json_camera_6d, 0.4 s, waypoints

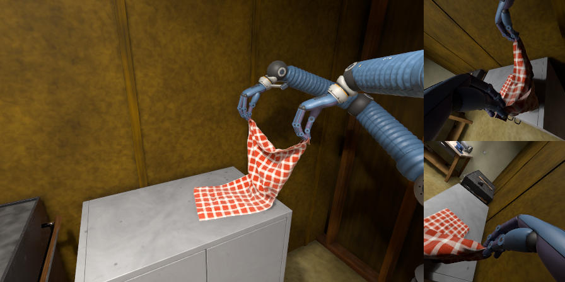R 163 -107 1001, -13 94 32, -97 -6 -22, 0, tips 14 32 144, 23 44 143, 6 46 142, -10 41 138. L 324 -21 772, -12 93 36, 97 19 -18, 1, tips 14 -29 144, 24 -45 143, 5 -45 143, -10 -42 138. Camera 1455, -1 -94 -33
{"right": {"position": [0.163, -0.107, 1.001], "rotation": [0.189, 0.341, -0.921, -0.973, -0.062, -0.223], "gripper": 0.000, "thumb": [0.014, 0.032, 0.144], "index": [0.023, 0.044, 0.143], "middle": [0.006, 0.046, 0.142], "ring": [-0.010, 0.041, 0.138]}, "left": {"position": [0.324, -0.021, 0.772], "rotation": [0.232, -0.326, 0.916, 0.965, 0.194, -0.175], "gripper": 0.001, "thumb": [0.014, -0.029, 0.144], "index": [0.024, -0.045, 0.143], "middle": [0.005, -0.045, 0.143], "ring": [-0.010, -0.042, 0.138]}}

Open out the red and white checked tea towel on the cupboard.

{"right": {"position": [0.181, -0.125, 1.026], "rotation": [0.132, 0.334, -0.933, -0.980, -0.096, -0.173], "gripper": 0.000, "thumb": [0.015, 0.047, 0.143], "index": [0.020, 0.035, 0.139], "middle": [0.006, 0.042, 0.140], "ring": [-0.010, 0.041, 0.137]}, "left": {"position": [0.323, -0.021, 0.772], "rotation": [0.232, -0.326, 0.916, 0.965, 0.194, -0.175], "gripper": 0.001, "thumb": [0.015, -0.045, 0.143], "index": [0.022, -0.038, 0.139], "middle": [0.005, -0.040, 0.140], "ring": [-0.010, -0.042, 0.138]}}
